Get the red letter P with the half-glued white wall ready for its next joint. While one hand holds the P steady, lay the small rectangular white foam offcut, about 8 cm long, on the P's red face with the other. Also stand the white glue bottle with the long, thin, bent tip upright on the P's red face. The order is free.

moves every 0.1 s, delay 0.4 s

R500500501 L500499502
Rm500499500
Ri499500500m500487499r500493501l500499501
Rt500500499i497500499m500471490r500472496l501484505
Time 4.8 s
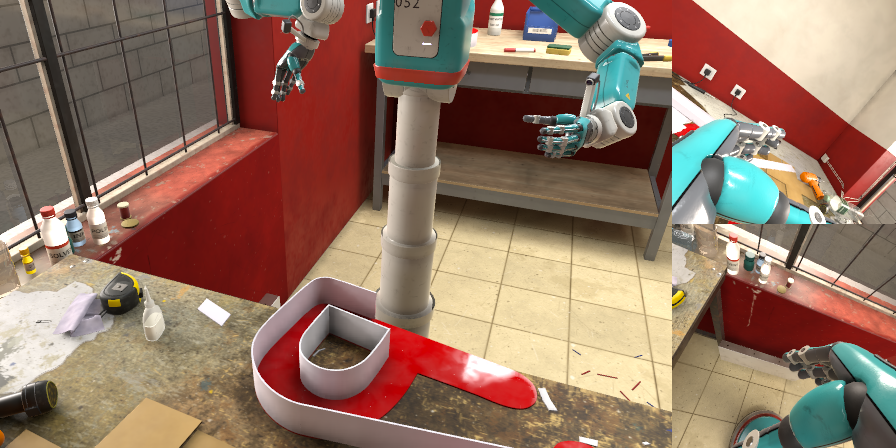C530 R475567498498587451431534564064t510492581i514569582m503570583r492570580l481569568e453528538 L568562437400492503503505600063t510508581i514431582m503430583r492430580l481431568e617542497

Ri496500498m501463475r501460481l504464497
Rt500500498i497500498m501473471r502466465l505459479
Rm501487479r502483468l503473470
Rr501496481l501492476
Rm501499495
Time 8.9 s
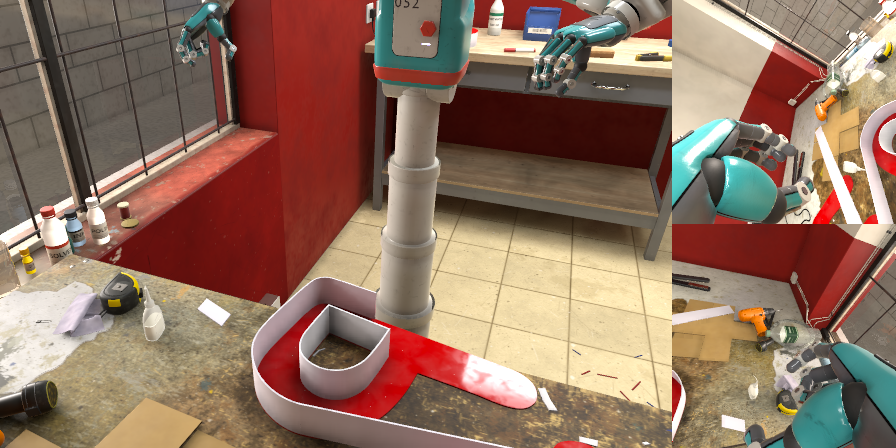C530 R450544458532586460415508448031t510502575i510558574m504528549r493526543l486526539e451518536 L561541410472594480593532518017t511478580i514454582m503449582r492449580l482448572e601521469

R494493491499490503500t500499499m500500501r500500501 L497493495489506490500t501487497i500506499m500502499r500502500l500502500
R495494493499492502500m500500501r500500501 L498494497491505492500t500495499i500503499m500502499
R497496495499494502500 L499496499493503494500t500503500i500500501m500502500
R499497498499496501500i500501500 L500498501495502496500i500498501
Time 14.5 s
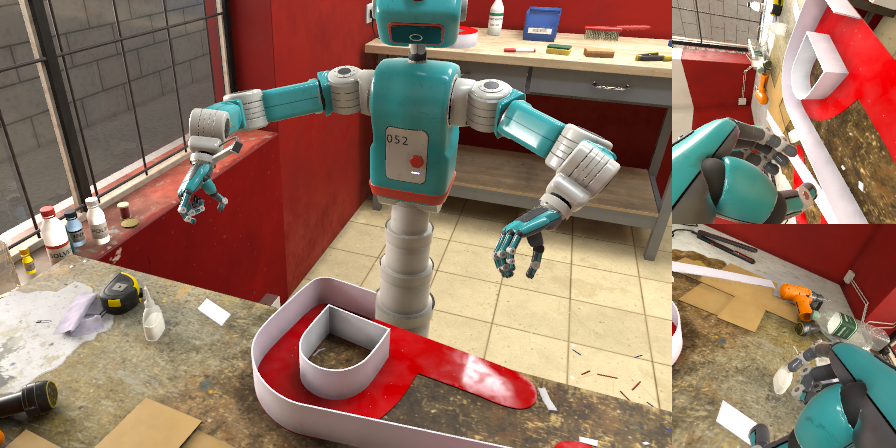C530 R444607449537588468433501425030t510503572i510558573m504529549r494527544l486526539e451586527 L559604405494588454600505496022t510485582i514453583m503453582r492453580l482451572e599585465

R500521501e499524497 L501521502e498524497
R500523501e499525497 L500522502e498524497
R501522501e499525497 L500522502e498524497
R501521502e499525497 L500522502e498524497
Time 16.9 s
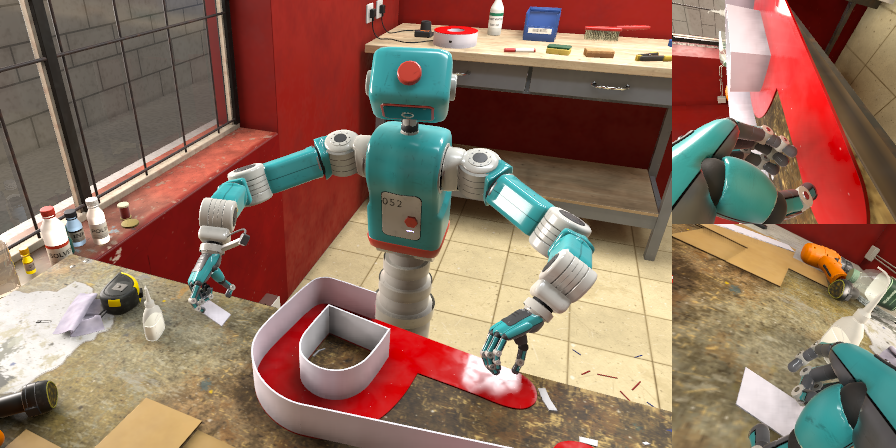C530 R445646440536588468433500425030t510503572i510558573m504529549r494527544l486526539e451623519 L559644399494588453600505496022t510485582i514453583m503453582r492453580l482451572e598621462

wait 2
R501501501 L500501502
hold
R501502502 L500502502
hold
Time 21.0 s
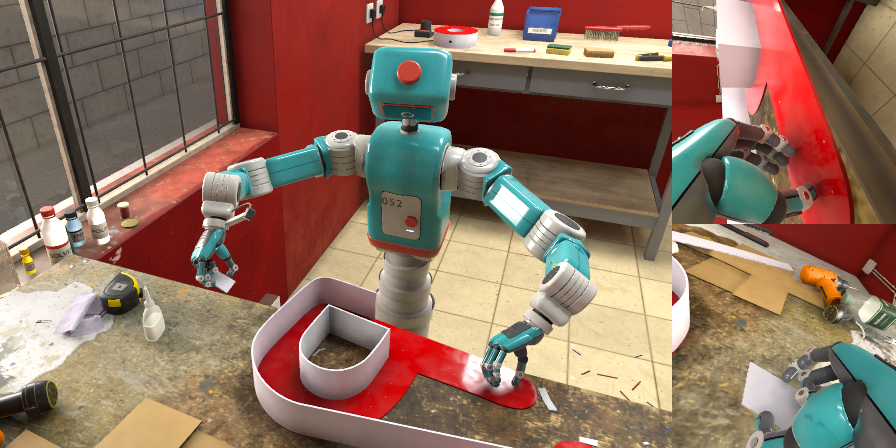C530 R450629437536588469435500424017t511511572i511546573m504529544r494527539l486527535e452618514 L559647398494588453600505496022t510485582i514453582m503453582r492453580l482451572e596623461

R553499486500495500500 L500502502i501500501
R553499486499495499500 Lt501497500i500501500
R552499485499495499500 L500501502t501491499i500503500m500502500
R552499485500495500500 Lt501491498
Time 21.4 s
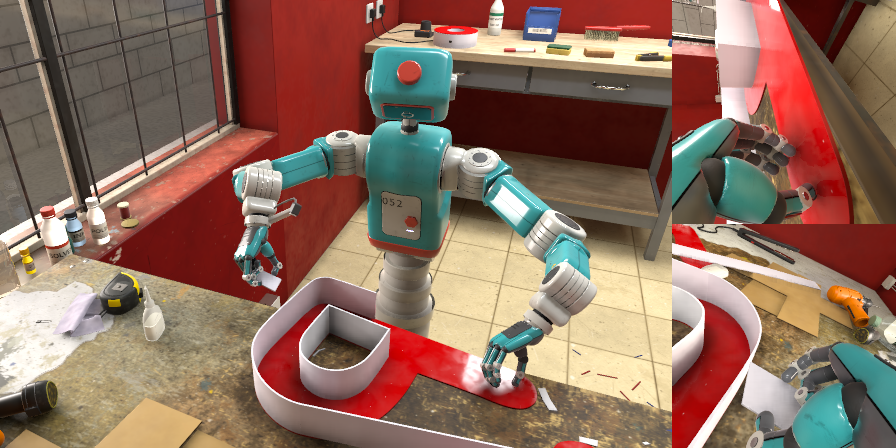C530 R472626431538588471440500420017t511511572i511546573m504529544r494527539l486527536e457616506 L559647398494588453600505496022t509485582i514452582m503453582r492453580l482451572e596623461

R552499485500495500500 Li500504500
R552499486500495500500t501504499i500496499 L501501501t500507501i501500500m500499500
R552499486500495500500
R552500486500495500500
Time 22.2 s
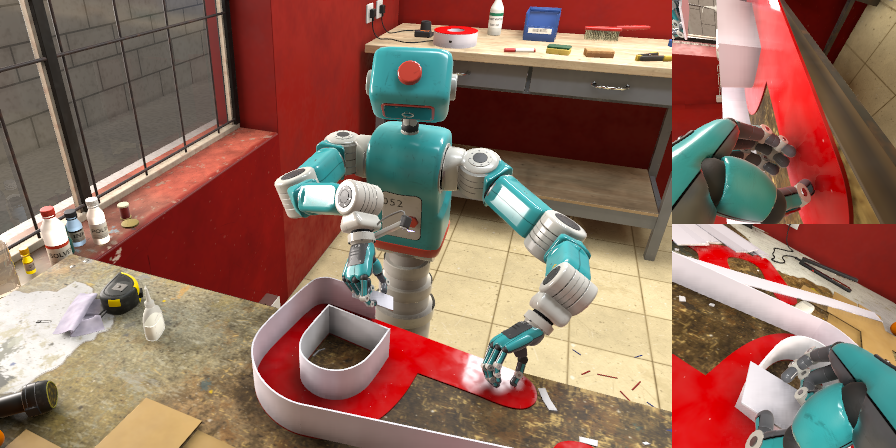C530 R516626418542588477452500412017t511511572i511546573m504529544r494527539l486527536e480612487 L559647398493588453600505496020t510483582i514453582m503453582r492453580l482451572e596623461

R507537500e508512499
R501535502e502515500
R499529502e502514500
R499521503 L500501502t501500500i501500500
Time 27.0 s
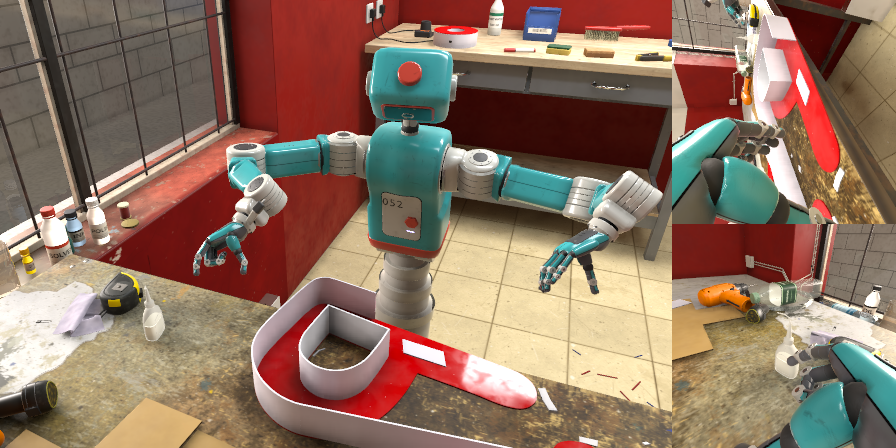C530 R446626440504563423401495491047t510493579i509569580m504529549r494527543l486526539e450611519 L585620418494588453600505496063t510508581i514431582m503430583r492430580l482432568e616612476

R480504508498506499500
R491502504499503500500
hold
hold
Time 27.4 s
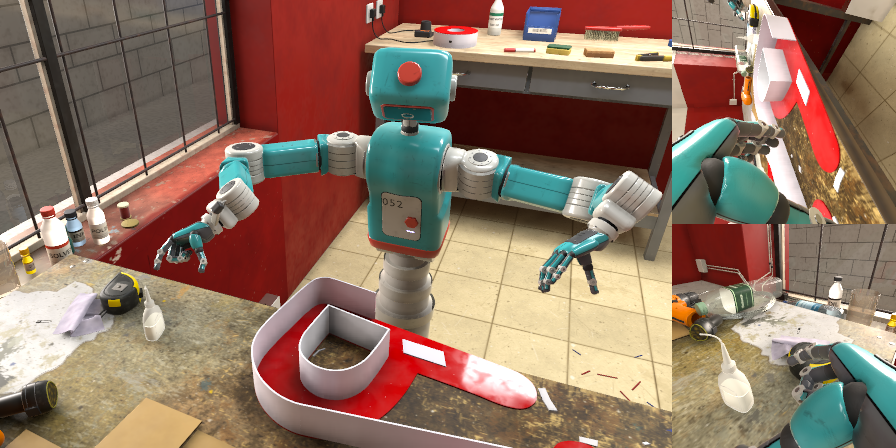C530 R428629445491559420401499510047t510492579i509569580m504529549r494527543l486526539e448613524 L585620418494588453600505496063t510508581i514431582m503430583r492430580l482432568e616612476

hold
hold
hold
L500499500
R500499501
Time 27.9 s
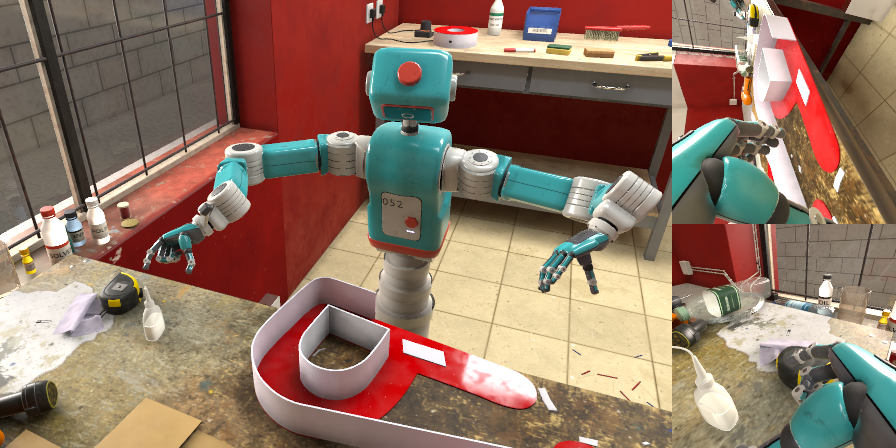C530 R424630446488558419401499514047t510492579i509569580m504529549r494527543l486526539e448614525 L585620418494588453600505496063t510508581i514431582m503430583r492430580l482432568e616612476

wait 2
L500500502
hold
Rt500500501i501501501m500500503r500499501
Ri502501502m499503515r499499509l501499504
Rt500500502i503500502m499519529r499506525l501500518
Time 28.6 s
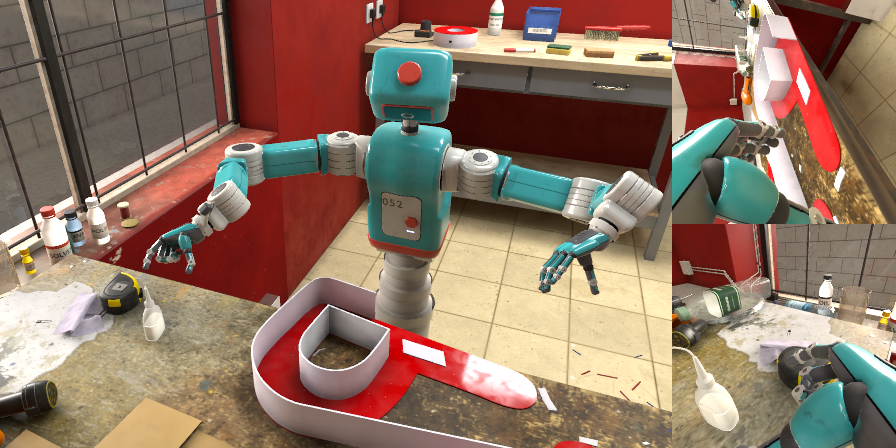C530 R424629446488558419401499514047t510492579i509569580m504529549r494527543l486526539e448614525 L585619417494588453600505496063t510508581i514431582m503430583r492430580l482432568e615612476

Ri504499501m499534529r498530535l498516531
Ri502499501m500534519r499542528l495536527
Rm499523506r499537512l494539512
Rm500513500r500518500l498526499
Rm500507500r500508498l500511496
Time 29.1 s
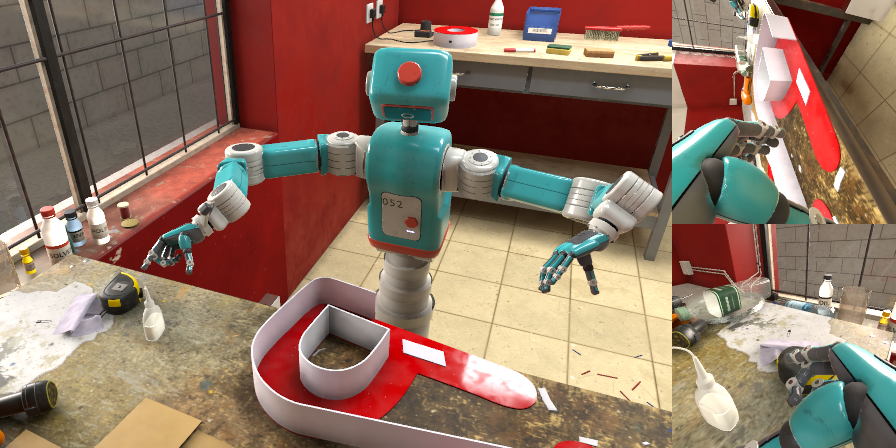C530 R424629446488558419401499514052t510491581i512571581m504536571r493527560l487524550e448614525 L585620417494588453600505496063t510508581i514431582m503430583r492430580l482432568e616612476

R500501499t500504501i500496501m499500500r500500499
R499507491t500508502i500497501m500496500l500502499
R498513481499500499500t500506501i500497501r500495500l500497501
R497517476t500505500i500495500m500495500r500495500
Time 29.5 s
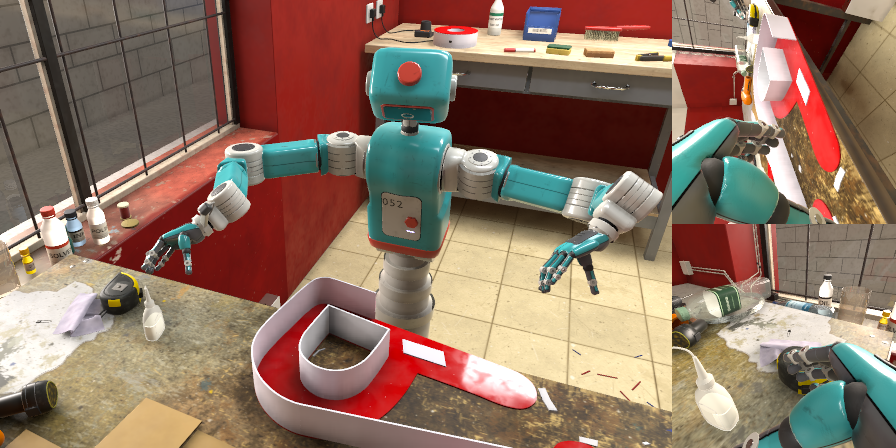C530 R424629446488558419401499514064t510492581i514570582m503567583r492567581l482563571e448614525 L585620417494588453600505496063t510508581i514431582m503430583r492430580l482432568e616612476

R497518476t500503500i500497500m500499500r500495500l500497502
R497516479m500495500r500496500l500498501
R498514481t500504500i500497500m500495500r500495500l500497501
R498511484m500495500l500497501
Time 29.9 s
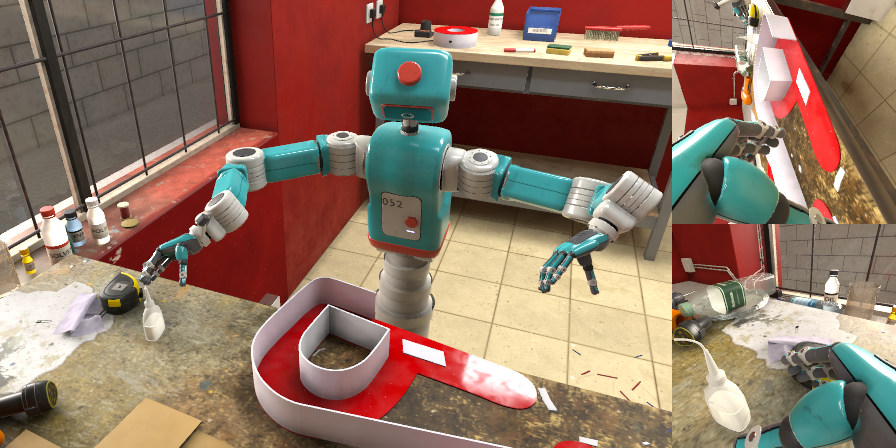C530 R423633440488557419401500514058t510499583i514567583m503565583r492565580l482564570e449615521 L585620417494588453600505496063t510508581i514431582m503430583r492430580l482432568e616612476

R498509487i500496500
R499506494i500497500
Rt500504500i500499500m500498500
Rt500500499i500499500m500499500
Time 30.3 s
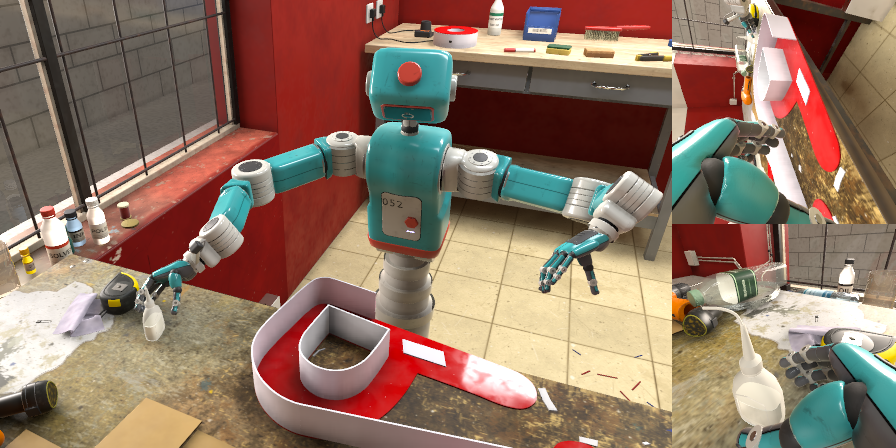C530 R422640431489557419401500514049t510502583i513562583m503560583r492559580l482560571e454618510 L585620417494588453600505496063t510508581i514431582m503430583r492430580l482432568e616612476

Rt500504500i500499500m500498500r500495500l500496501
Rt500503500i500497500m500495500l500494500
Rt500505500r500495500
Rt500504500i500497500m500495500r500495500l500496500
Rt500504500i500497500m500495500r500495500l500495500
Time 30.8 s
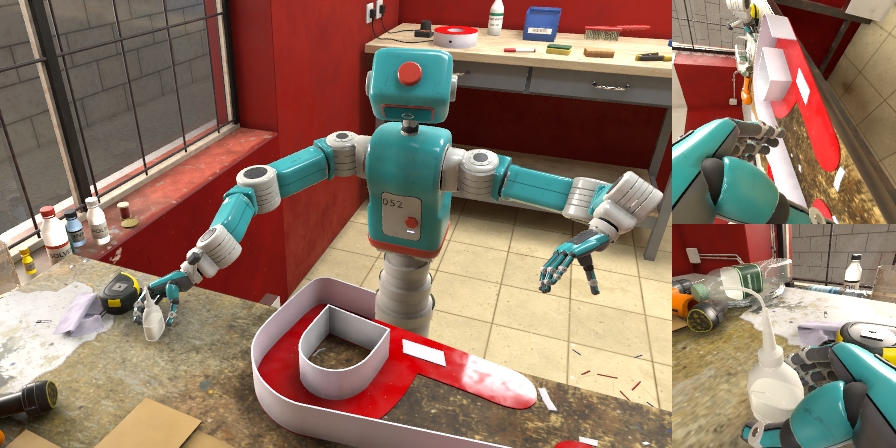C530 R421642428488557419401500514042t510506582i513559583m503557583r492558580l482559572e457619506 L585620417494588453600505496063t510508581i514431582m503430583r492430580l482432568e616612476

Rt500504500i500496500m500495500r500495500l500494500
Rt500504500m500495500r500495500
Rt500504500i501496500m500495500r500496500l500495500
Rt500504500i501495500m500495500r500496500l500495500
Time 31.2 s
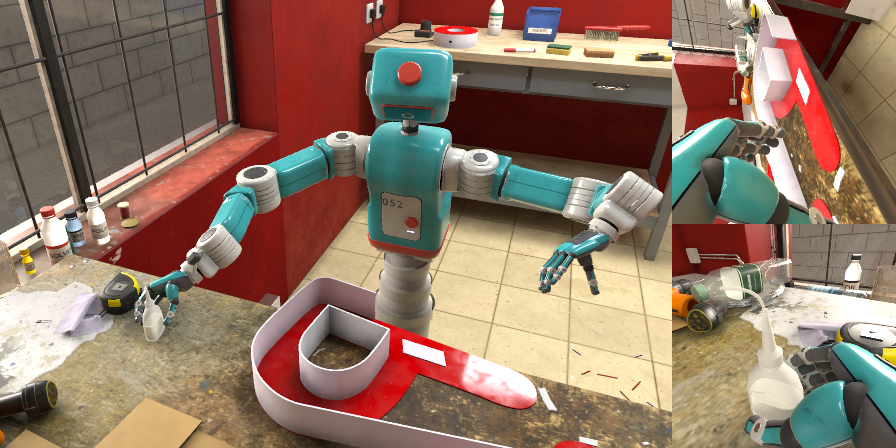C530 R421642428488557419401500514035t510510582i513556583m503552583r492552580l482553572e457619506 L585620417494588453600505496063t510508581i514431582m503430583r492430580l482432568e616612476

Rt500504500i500494500m500495500r500496500l500495500
Rt500500499i500494500m500499500r500496500l500495500
Ri500493500r500496500l500495500
Ri500493500r500501500l500495500
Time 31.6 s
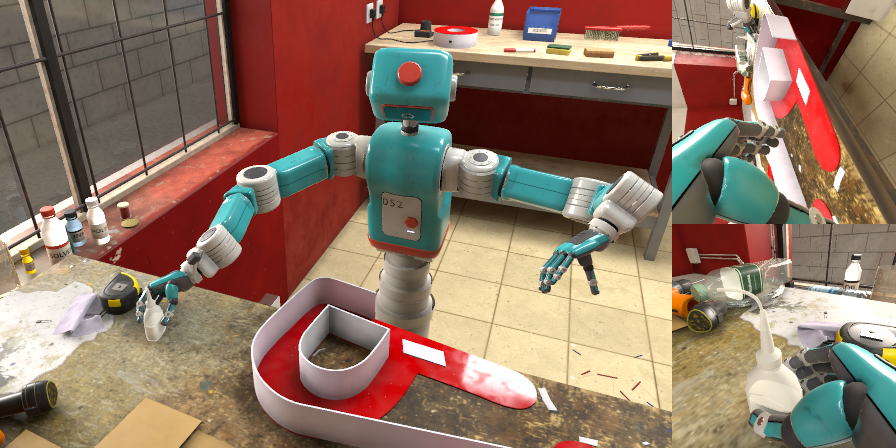C530 R421642428488557419401500514025t510514582i514552583m503546583r492546580l482547572e457619506 L585620417494588453600505496063t510508581i514431582m503430583r492430580l482432568e616612476

Ri500493499r500501500l500495500
Rt500502500i500498499m500499499r500499500l500498500
Rt501509499i500496498m500497499r500499500l501501500
Rt501514498i499495498m500496499
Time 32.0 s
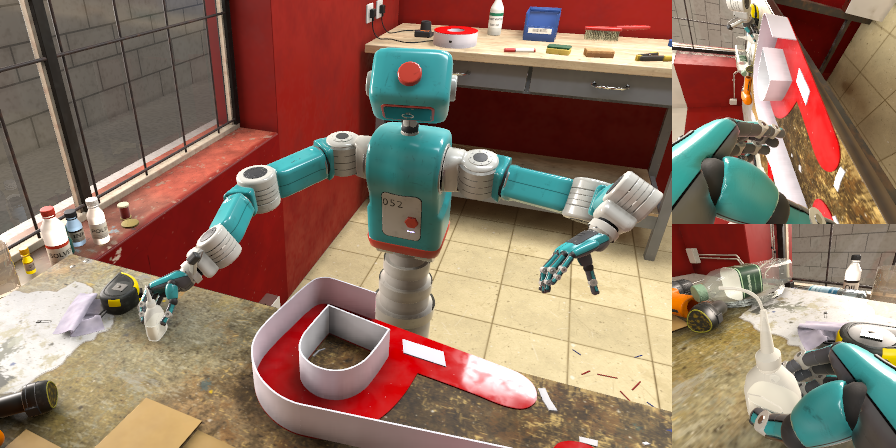C530 R421642428488557419401500514021t510514582i514544583m503545583r492542580l481540572e457619506 L585620417494588453600505496063t510508581i514431582m503430583r492430580l482432568e616612476

Rt501512497m500497499r500498499
Ri499493498m500497499l500499500
Rt501511498m500496499
Rr500499500
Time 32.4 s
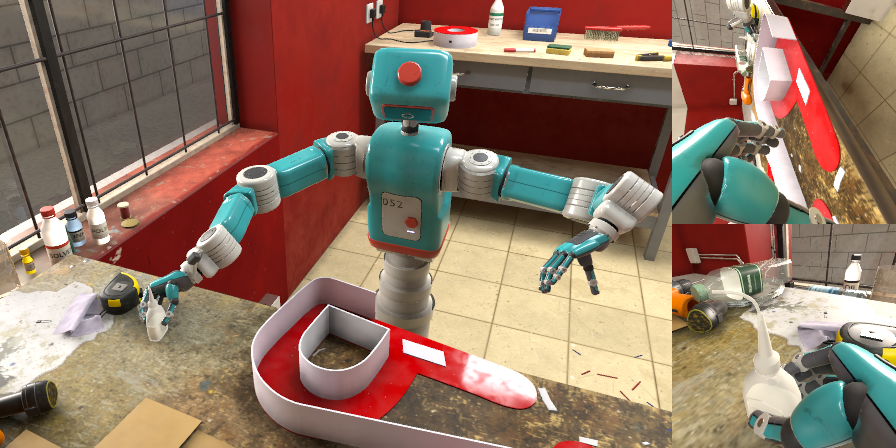C530 R421642428488557419401500514020t510513582i514542583m503543582r492542580l481537572e457619506 L585620417494588453600505496063t510508581i514431582m503430583r492430580l482432568e616612476

Rt500511498
hold
hold
hold
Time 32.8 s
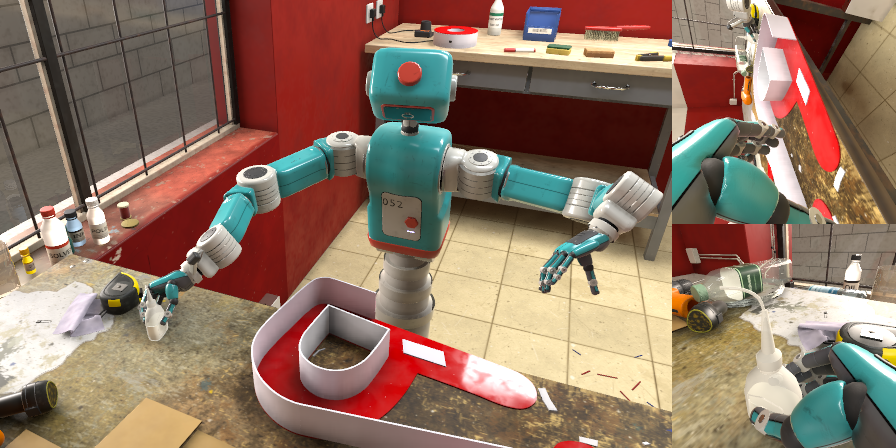C530 R421642428488557419401500514018t511515582i513542583m503543582r492542580l482537572e457619506 L585620417494588453600505496063t510508581i514431582m503430583r492430580l482432568e616612476

hold
R503490502500499500500
R507479501500498500500
R512467500500496500500
R518460499499494500500
R529461497499491500500
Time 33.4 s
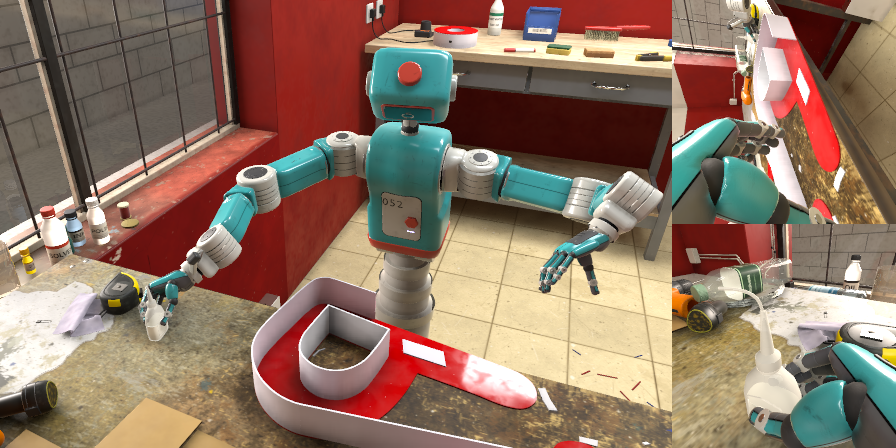C530 R422642428489557419401500514018t510515582i513542583m502543583r492542580l482537572e457619506 L585620417494588453600505496063t510508581i514431582m503430583r492430580l482432568e616612476

R539469495500489500500
R546481493500487500500
R550490492500486500500
R551496492500485499500t499511497
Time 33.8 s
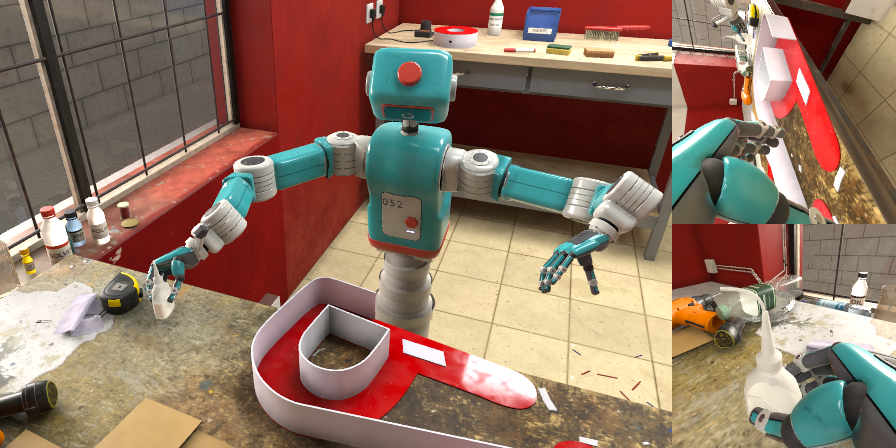C530 R428628427494557418400500507018t510515582i513542583m502543583r492542580l482537572e456614507 L585620417494588453600505496063t510508581i514431582m503430583r492430580l482432568e616612476

R551498492500485499500e507497490
R552500492500486500500e509497488
R552500491500486500500
R551499491500486500500
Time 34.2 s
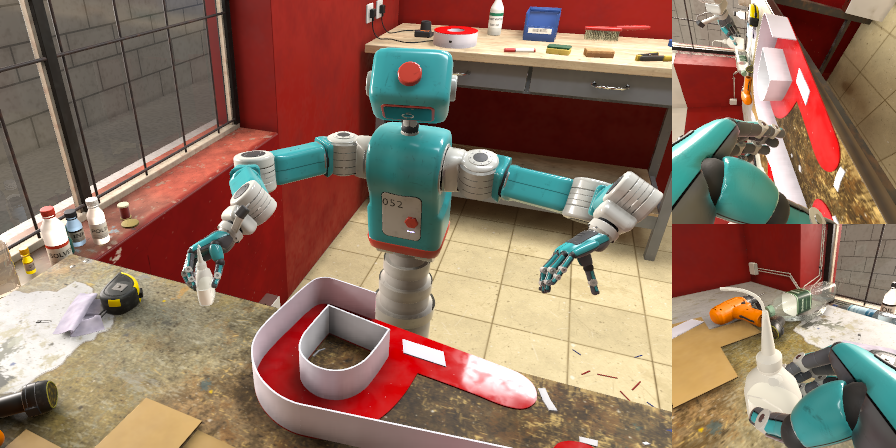C530 R445621424508557418400500491018t510515582i513542583m502543583r492542580l482537572e456611507 L585620417494588453600505496063t510508581i514431582m503430583r492430580l482432568e616612476

R551498492499486500500
R551499492499486500500
R552499491500486500500
R552499491500486499500i501494498
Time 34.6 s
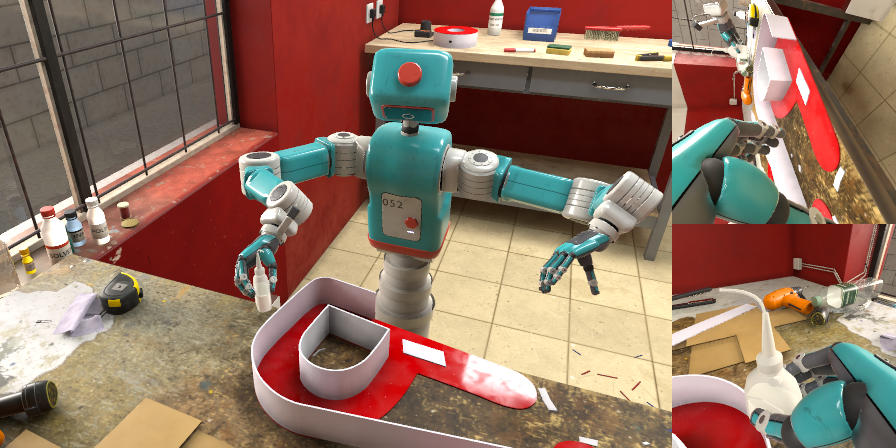C530 R471621419527558423405500467018t510515582i513542583m502543583r492542580l482537572e459609503 L585620417494588453600505496063t510508581i514431582m503430583r492430580l482432568e616613476

R551499492500486499500
R551499492500486500500
R551499491500486500500
R551499491500486500500
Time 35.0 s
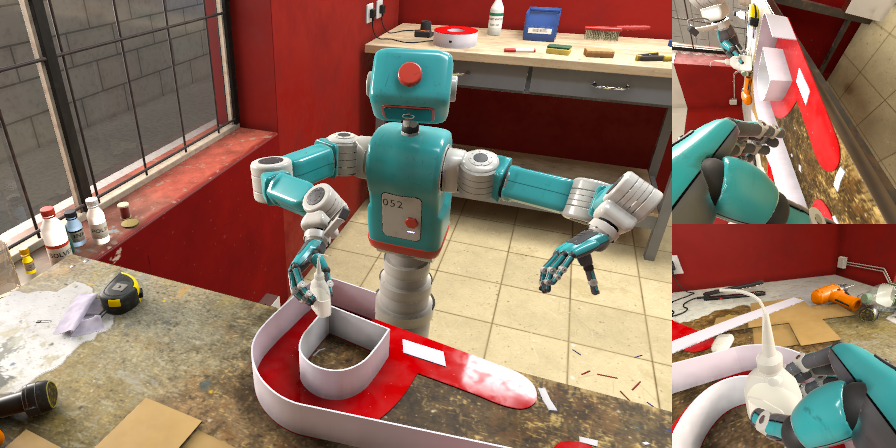C530 R493621415542557429414500449018t510515582i513542583m502543583r492542580l482537572e466609496 L585620417494588453600505496063t510508581i514431582m503430583r492430580l482432568e616612476

R551500492500486500500t500512497i499495499
R550503492500485500500e538497488
R548507492500484500500e540498491
R540513494499488500500
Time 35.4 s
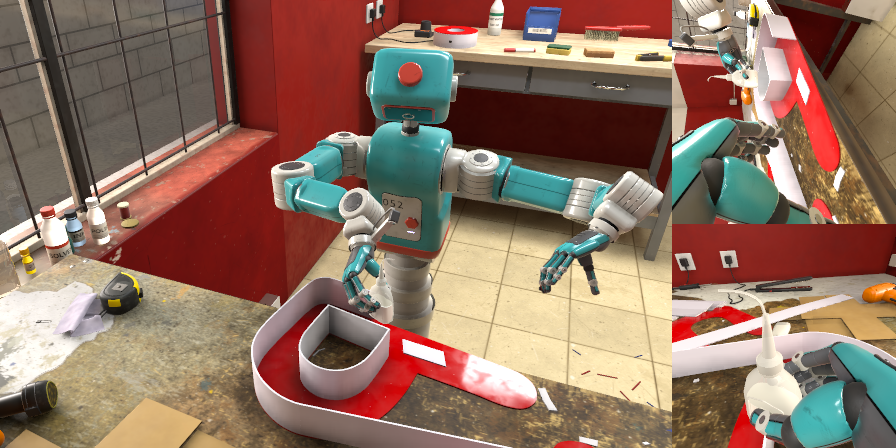C530 R516621411555557440426500432018t510514582i515541583m502543583r492542580l482537572e477609488 L585620417494588453600505496063t510508581i514431582m503430583r492430580l482432568e616612476

R532520496499492500500
R523528498500495500500
R516533500500497499500
R509529501500498499500
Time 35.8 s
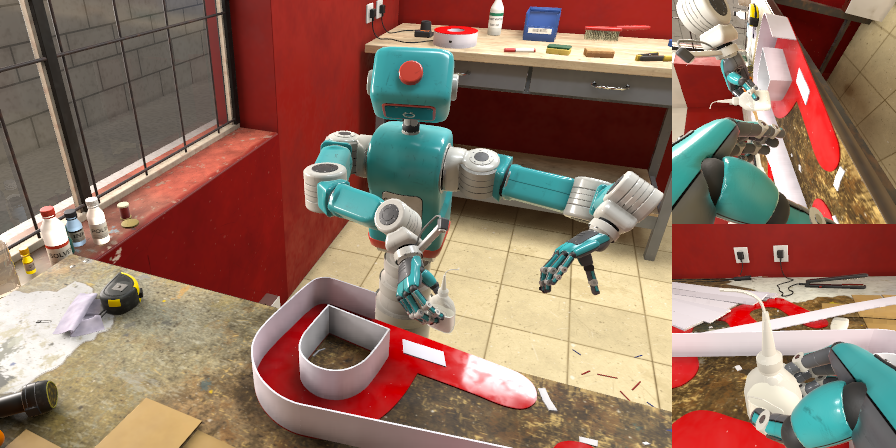C530 R537623407567558453443500418018t510515582i514542583m502543583r492542580l482537572e492608484 L585620417494588453600505496063t510508581i514431582m503430583r492430580l482432568e616612476

R505522502500498500500
R502515503
R500511504
hold
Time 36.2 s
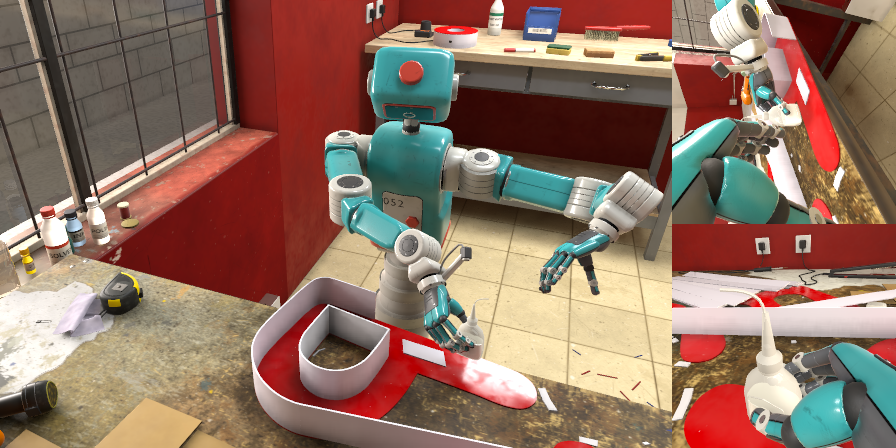C530 R547635405570557458448500414018t510515582i514542583m502543583r492542580l482537572e504614483 L585620417494588453600505496063t510508581i514431582m503430583r492430580l482432568e616612476

R499501505t501511497m500496498
hold
hold
Rt500509499i500495499m500497499
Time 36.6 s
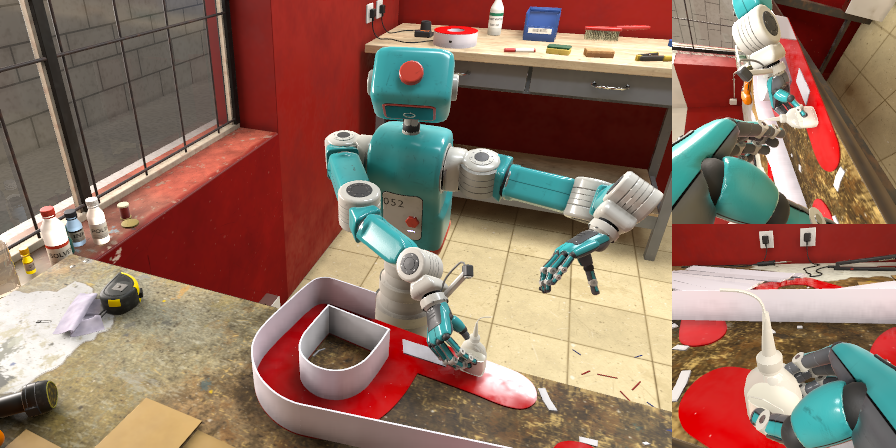C530 R548641404571557459450500414018t510515582i514542583m502543583r492542580l482537572e508618483 L585620417494588453600505496063t510508581i514431582m503430583r492430580l482432568e616612476

Rt500503500i500498500m500499500r500499500
Rt500499500i500501500m500501500r500501500l500501500
Rt500497500i500504500m500503500r500504500l500504500
Rt500495500i500506500m500505500r500506500l500505500
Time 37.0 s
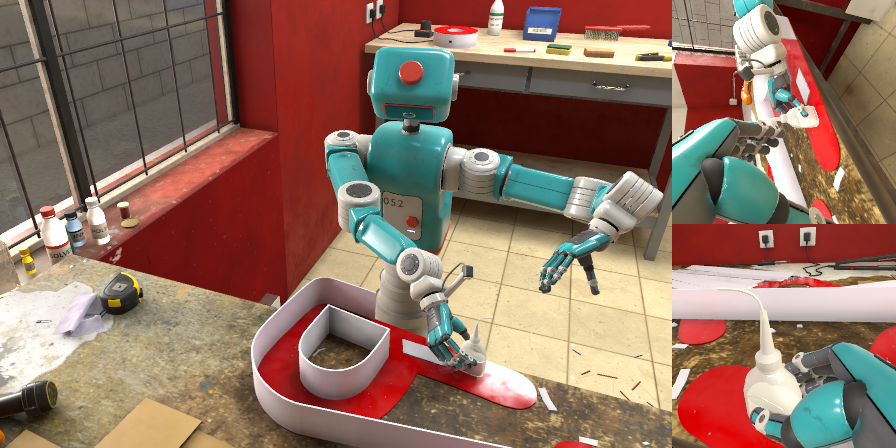C530 R548642405571557459450500414018t510515582i514542583m502543582r492542580l482537572e508618483 L585620417494588453600505496063t510508581i514431582m503430583r492430580l482432568e616612476

Rt500485499i500518499m500516500r500516500l500518501
R499499504t500490500i500515499l499520500
Rr500511500l500517498
hold
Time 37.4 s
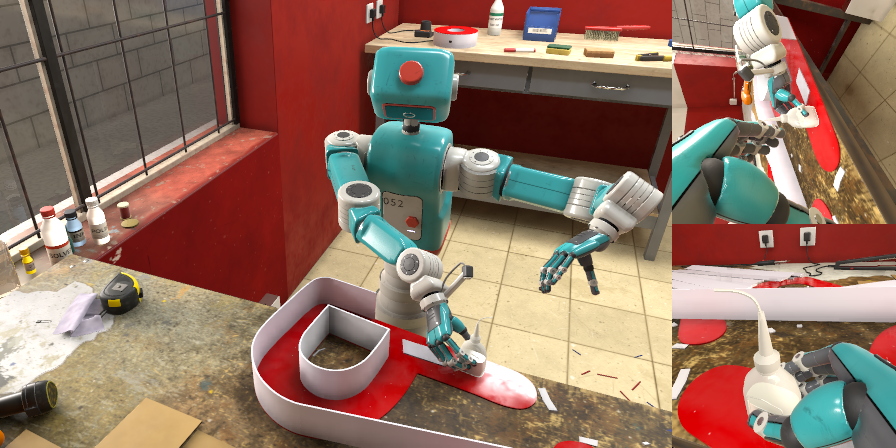C530 R548642405571557459450500414023t510512582i514544583m502545583r492544580l482539572e508618483 L585620417494588453600505496063t510508581i514431582m503430583r492430580l482432568e616612476

hold
R497498505t500497500i499503500m500504500r500504500l500505498
R490492509
R482484515t500495500i500505500m500505500r500506500l500506498
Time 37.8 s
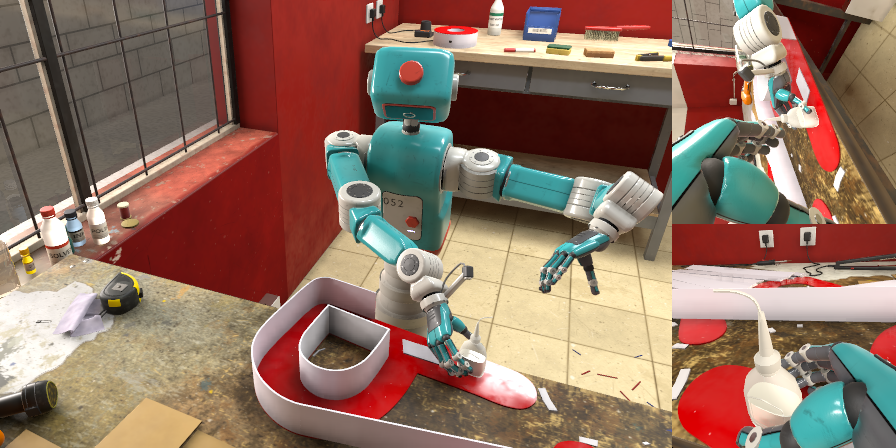C530 R548642404571557459450500414048t510502582i514560583m502560583r492559581l482559572e508618483 L585620417494588453600505496063t510508581i514431582m503430583r492430580l482432568e616612476

R475474519t500495500i500505500m501505500r500505500l500505498
R473465520t500495499i500505500m501505500r500505500l500504498 L499499502
R477458517
R482454514t500498500i500502500m500502500r500503499l500502499
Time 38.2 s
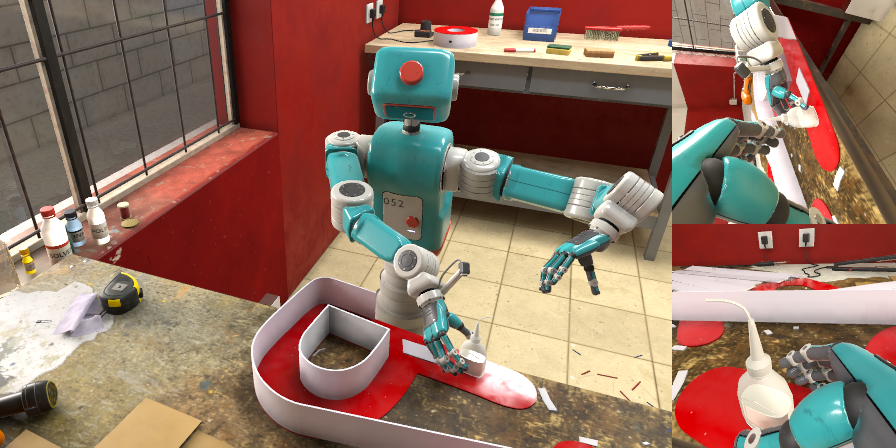C530 R546640406571557459450500414054t510499582i514563583m502563583r492563581l482563571e505618483 L585620417494588453600505496063t510508581i514431582m503430583r492430580l482432568e616612476

R485454512
R487456511t500499500m500501500
R490465509
R492476507
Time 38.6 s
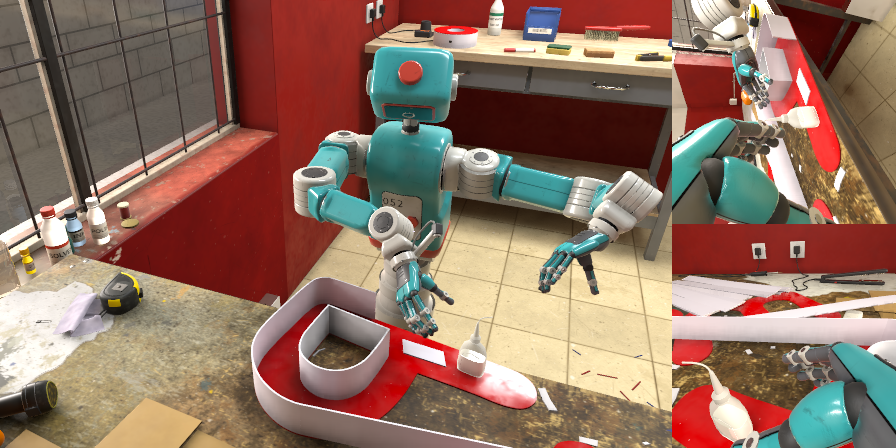C530 R535624412571557459449500414064t510494582i514569582m503568583r492569581l482567568e487610485 L585619417494588453600505496063t510508581i514431582m503430583r492430580l482432568e616612476

R496487505
R498495503
hold
hold
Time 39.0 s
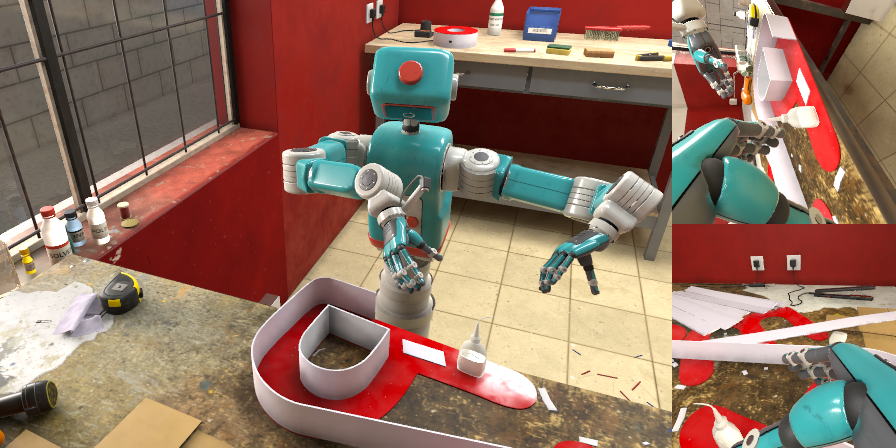C530 R530608416571557459450500414064t510493581i514568583m503569583r491570580l482568568e482601487 L585619417494588453600505496063t510508581i514431582m503430583r492430580l482432568e616612476

hold
hold
R499500502
hold
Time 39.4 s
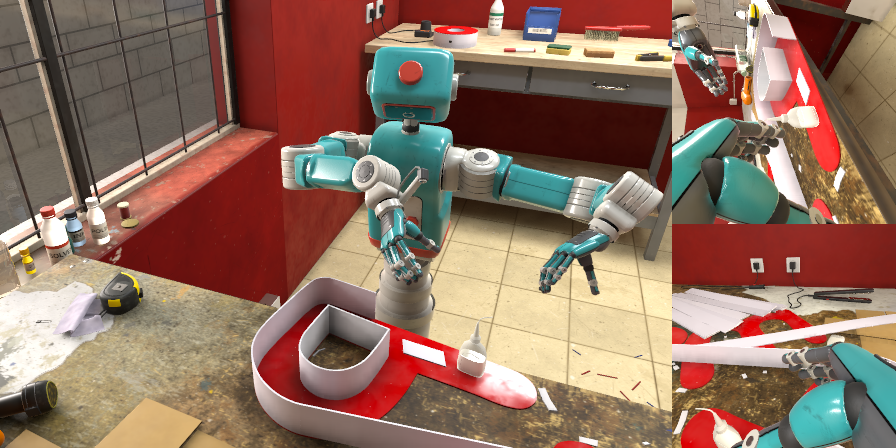C530 R530606416571557459450500414064t510492581i514568583m503569583r491570580l482568568e482599488 L585620417494588453600505496063t510508581i514431582m503430583r492430580l482432568e616612476

hold
hold
hold
hold
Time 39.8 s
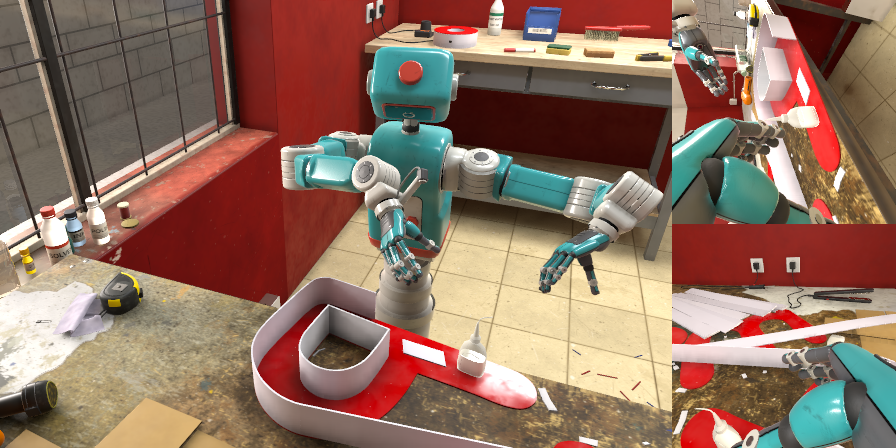C530 R529606416571557459450500414064t510492581i514568583m503569583r491570580l482568568e482599488 L585620417494588453600505496063t510508581i514431582m503430583r492430580l482432568e616612476

hold
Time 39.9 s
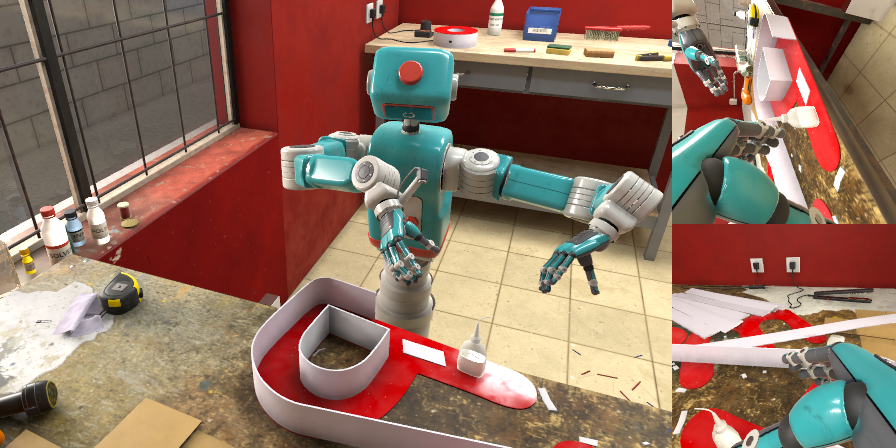C530 R529606416571557459450500414064t510492581i514568583m503569583r491570580l482568568e482599488 L585620417494588453600505496063t510508581i514431582m503430583r492430580l482432568e616612476

hold
hold
hold
hold
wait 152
done
